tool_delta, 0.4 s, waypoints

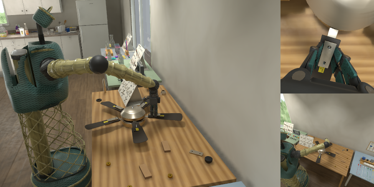R 72 859 1654, 0 100 0, 15 0 99, 35. Base. Camera 1708, -2 39 92, 100 4 0

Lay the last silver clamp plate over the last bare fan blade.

R500500497500500500511 B500500500
